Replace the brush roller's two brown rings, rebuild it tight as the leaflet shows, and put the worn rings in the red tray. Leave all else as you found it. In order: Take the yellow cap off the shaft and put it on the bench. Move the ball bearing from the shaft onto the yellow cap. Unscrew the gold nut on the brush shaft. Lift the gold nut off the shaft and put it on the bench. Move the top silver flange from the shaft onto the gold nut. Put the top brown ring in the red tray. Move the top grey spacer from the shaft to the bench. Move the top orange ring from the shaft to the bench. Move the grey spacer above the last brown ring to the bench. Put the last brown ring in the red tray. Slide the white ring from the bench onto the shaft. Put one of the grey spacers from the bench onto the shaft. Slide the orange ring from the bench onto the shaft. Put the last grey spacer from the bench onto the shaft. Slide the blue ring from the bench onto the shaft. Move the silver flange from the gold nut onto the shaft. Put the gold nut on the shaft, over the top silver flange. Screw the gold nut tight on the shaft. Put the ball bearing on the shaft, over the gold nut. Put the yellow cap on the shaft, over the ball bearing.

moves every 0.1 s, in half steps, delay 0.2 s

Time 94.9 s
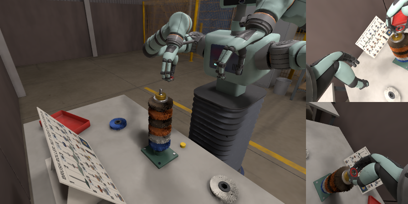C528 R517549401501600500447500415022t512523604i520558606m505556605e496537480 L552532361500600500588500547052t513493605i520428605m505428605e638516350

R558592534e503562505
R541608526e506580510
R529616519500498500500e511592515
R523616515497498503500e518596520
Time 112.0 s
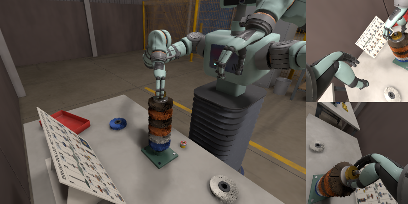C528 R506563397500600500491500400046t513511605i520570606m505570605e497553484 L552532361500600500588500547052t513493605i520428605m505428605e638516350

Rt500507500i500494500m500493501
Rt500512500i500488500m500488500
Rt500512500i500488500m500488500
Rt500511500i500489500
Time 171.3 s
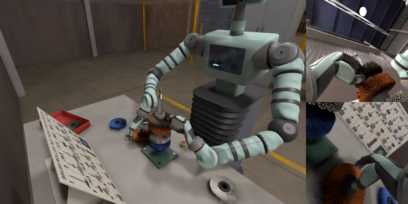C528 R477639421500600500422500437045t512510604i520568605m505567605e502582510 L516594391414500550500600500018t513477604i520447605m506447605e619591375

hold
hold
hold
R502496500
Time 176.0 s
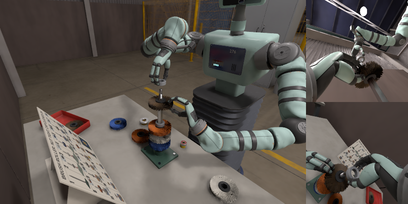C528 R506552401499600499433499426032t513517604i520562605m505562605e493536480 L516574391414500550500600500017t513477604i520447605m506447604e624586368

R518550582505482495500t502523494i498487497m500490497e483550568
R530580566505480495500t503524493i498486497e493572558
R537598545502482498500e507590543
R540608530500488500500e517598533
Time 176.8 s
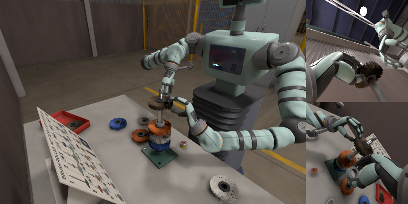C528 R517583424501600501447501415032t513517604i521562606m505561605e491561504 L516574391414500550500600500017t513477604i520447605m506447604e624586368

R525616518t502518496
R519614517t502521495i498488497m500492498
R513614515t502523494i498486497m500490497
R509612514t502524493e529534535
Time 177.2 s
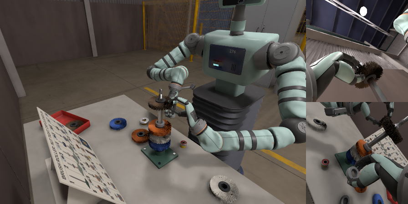C528 R522609427500600500448500415032t513517604i521562606m505561605e500579511 L516574391414500550500600500017t513477604i520447605m506447604e624586368

R504596511
R501574506i498486496
R502558502
R502544502t502519496i498489498m500492498
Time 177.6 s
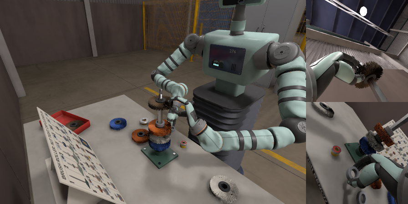C528 R524632430500600500448500415032t513517604i520562606m505561605e507588519 L516574391414500550500600500017t513477604i520447605m506447604e624586368

R500522502t501506499i500496500m500497499
R500504502t500499500i500501500m500501500
Rt500499500i500501500m500501500
Rt500499500i500502500m500502500
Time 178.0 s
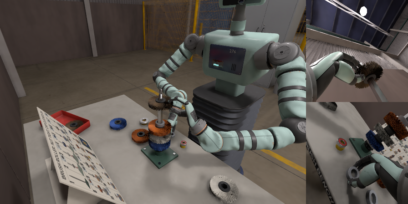C528 R524640430500600500448500415033t513516605i520562606m505562605e510590520 L516574391414500550500600500017t513477604i520447605m506447604e624586368

Rt500499500i500502500m500503500
Rt500495500i500506500m500506500
Rt500494500m500506500
Rt500496500m500503500
Rm500501500
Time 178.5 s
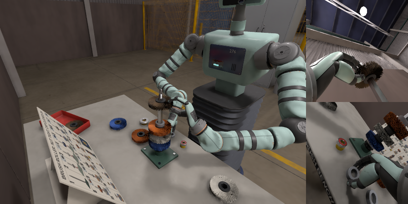C528 R524640430500600500448500415040t512513605i520566606m505566605e510590520 L516574391414500550500600500017t513477604i520447605m506447604e624586368

hold
hold
R500468500 L502470500
R500436502t500501500e481482494 L502444500
R497412503i500499500e473472492 L502426502
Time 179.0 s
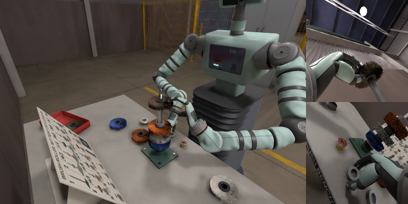C528 R524640430500600500448500415047t512509605i520570606m505569605e510590520 L516573391414500550500600500017t513477604i520447605m506447604e624586368

R491396504e470466489 L502418502t503477492i498510497m499512495
R482386506e464458488 L503426503
R477384509500502500500e460452485 L503440503
R472382508500504500500e459442482 L502464500
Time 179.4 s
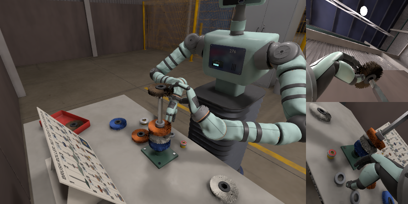C528 R522620430500600499448500415046t512510605i520569606m505569605e504585519 L516558391414500550500600500017t513477604i520447605m506447604e625581364

R466380505502506500500 L502486500
R465380500502506500500
R466382498500506500500
R462382494500506500500
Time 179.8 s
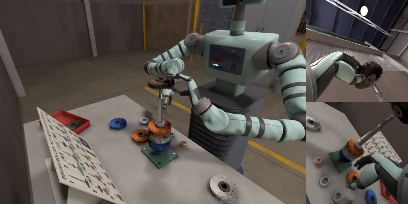C528 R515595432500600500445500416046t512510605i520569606m505569605e495573516 L516552391414500550500600500017t514477604i520447605m506447605e625579362

R461384491502506500500 L502496502
R460386487502508500500
R459386481500510500500e486420470
R461388473498512500500e494426464
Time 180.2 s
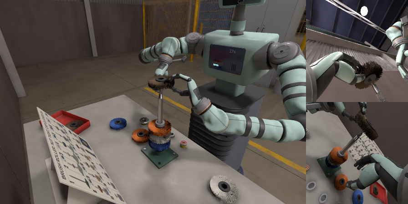C528 R507570430500600500441500419046t512510605i520569606m505569605e488553512 L516552391414500550500600500017t514477604i520447605m506447605e625579363

R461392464500514500500e500426457
R462398452500516502500e506428444
R467408439500516502500e515434432
R476432427498518502500e521454425
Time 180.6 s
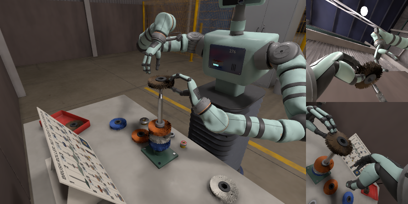C528 R497546423501600500434501425046t512510605i520569606m505569605e486535504 L516552391414500550500600500017t514477604i520447605m506447605e625579363

R489462422498518502500e529472418
R508506420500516502500e530498423
R525538426498514502500e530518429
R536556442498508502500
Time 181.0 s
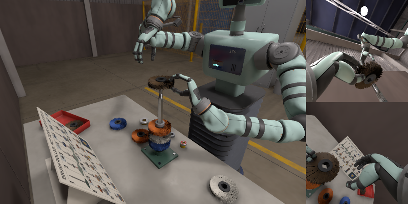C528 R493534406501600501425501434046t512510605i520569606m505569605e490523488 L516552391414500550500600500017t514477604i520447605m506447605e625579363

R538552457497504503500
R525524471 Lt501478492
R511492480
R504488491
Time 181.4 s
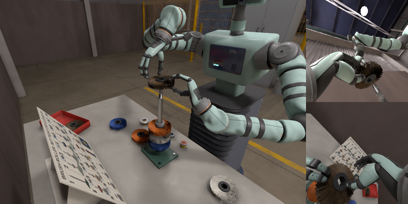C528 R499545394500600500421500439046t512510605i520569606m505569605e496527476 L516552391414500550500600500017t514477604i520447605m506447605e625579363

R502494498
hold
hold
hold
hold
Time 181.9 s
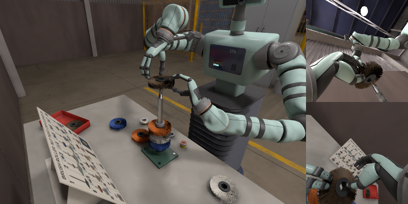C528 R500543391500600500421499439046t512510605i520569606m505569605e498526473 L516552391414500550500600500017t513477604i520447605m506447605e625579363

hold
R501498504
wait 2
R501496504
hold
R502498502
R502506500
R502514500500500498500
R502518502
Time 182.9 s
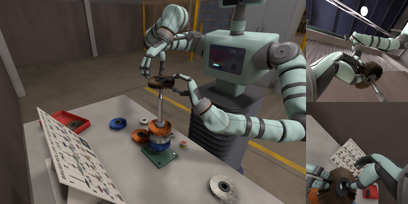C528 R500544392500600499421499439046t512510605i520569606m505569605e497526473 L516552391414500550500600500017t513477604i520447605m506447605e625579363

R499522504
R501520504
R502516502
R502508502
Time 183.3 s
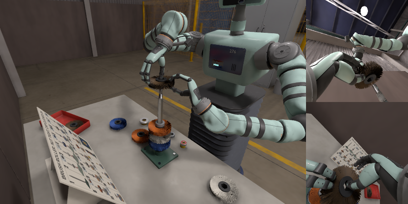C528 R500549391500600500421500439046t512510605i520569606m505569605e497529473 L516552391414500550500600500017t513477604i520447605m506447605e625579363

hold
hold
Rt500503500i500497500m500497500
Rt500508500i500492500m500492500
Rt500512500i500488500m500488500
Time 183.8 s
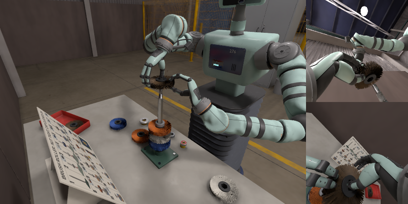C528 R500551391500600500421500439046t512510605i520569606m505569605e497531474 L516552391414500550500600500017t513477604i520447605m506447605e625579363

Rt500502500i499499499m500497500
Rt500505499i499499499m500501499
Rt501515496i499495498m500498498
Rt502523494i499490498m500492497
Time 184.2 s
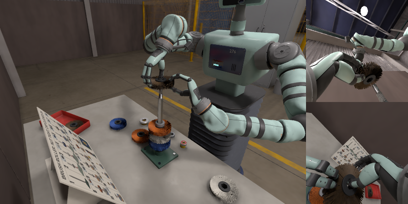C528 R500551391500600500421500439035t513514605i520563606m505562605e497531474 L516552391414500550500600500017t513477604i520447605m506447605e625579363

Ri499490498
Rt502523493i499486497m500489497
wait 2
Rt501517496i498490498m499493498
Ri498491498
Lt501483495i499507498m499509497
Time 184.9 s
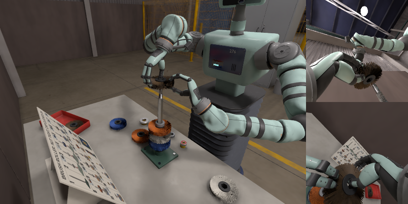C528 R500551391500600500421500439031t513517604i521561605m506561604e497531474 L516552391414500550500600500017t513477604i520447605m506447605e625579363

Lt500494499i500503499m500503499
Lt500501500i500499500m500499500
Lt500501500
Lt500501500i500498500m500498500
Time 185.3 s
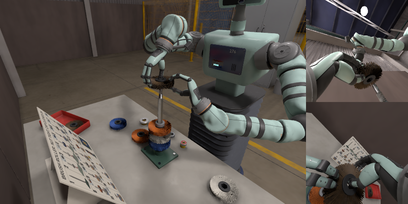C528 R500551391500600500421500439032t513517604i520561605m505561604e497531474 L516552391414500550500600500018t513478604i520447605m506447605e625579363

Lt500502500i500498500m500498500
Lt500504500i500495500m500495500
Li500495500m500495500
Lt500502500
Lm500498500
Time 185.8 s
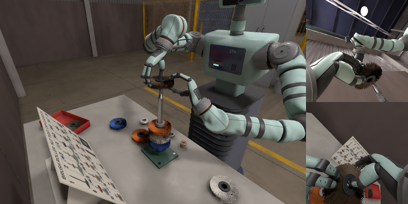C528 R500551391500600500421500439032t513517604i520561605m505561604e497531474 L516552391414500550500600500027t513482604i520442605m506442605e625579363

hold
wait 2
L523498491
L540494476
L530480468
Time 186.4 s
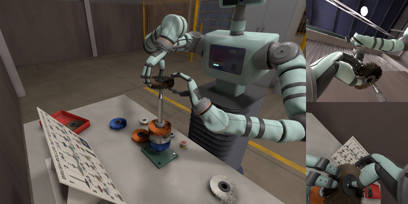C528 R500551391500600500421500439032t513517604i520561605m505561604e497531474 L517552391414500550500600500031t513483604i520439605m506439605e625579363

R497496503 L507466459
R471494510500498500500t500517496 L485444441
R442494520500494500500 L471426428
R417506530500484500500 L466416423
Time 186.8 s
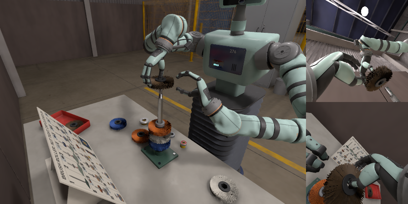C528 R500550391500600500421500439032t513517604i520561605m505561604e497531474 L522548383414500550500600500031t513483604i520439605m506439605e630575359

R403518540500478500500t501518495 L465414418
R398532545500480500500t501521495i499489498m500491498 L465416418
R398538543500484502500t502523494i499488498m500490497 L469418419
R412532535500490502500t502524493i499487497 L474430433
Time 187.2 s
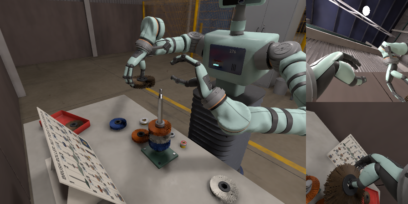C528 R480553398501600500429501429032t512517604i520561605m505561604e492536482 L513530363414500551500600500031t513483604i520439605m506439605e622561353

R432520528 L480446450
R463508516 L492468474
R490500506 L499488494
hold
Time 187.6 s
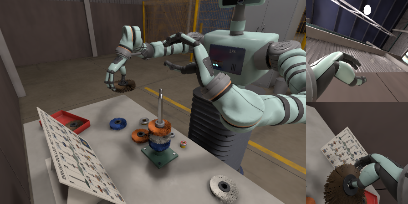C528 R462560404500600500434500425031t511517604i521561605m505561605e489542491 L508517350414500551500600500031t513483604i520439605m506439605e612548352

hold
hold
R502496502
hold
Rt504524493m500489496 L501498504
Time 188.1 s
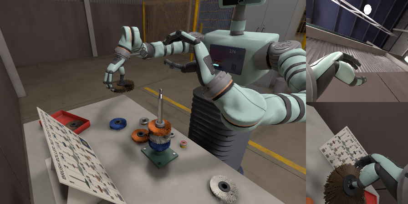C528 R462560405500600500434500425031t511517604i521561605m505561605e489542491 L508516349414500550500600500031t513483604i520439605m506439605e611547352

hold
hold
hold
B501498500
B504490499
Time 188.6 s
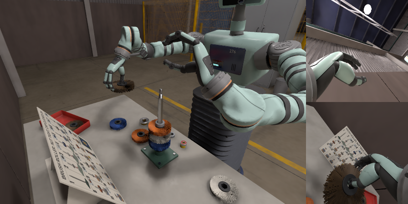C528 R462560404500600500434500425031t513517604i521561605m505561604e489542491 L508517349414500550500600500031t513483604i520439605m506439605e611547352

B508479499
B512468499
B516458499
B519450499
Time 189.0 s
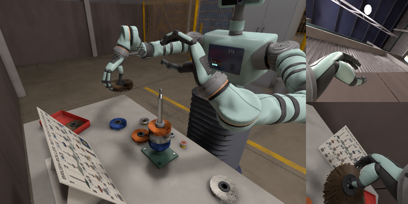C528 R459560406499600501433500425031t513517604i521561605m505561604e485542494 L505517351414499550499600501031t513483604i520439605m506439605e606547355

B522445499
B523442498
B523440498
B523440498
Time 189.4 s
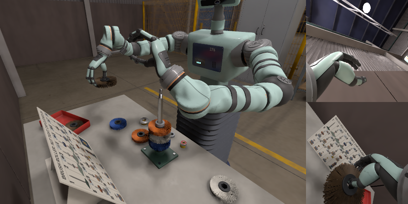C528 R438560419500600500433500426031t513517604i521561605m505561604e466542506 L483517364414500551500600500031t513483604i520439605m506439605e587547366

B521444498
B519449498
B517456499
B514465499
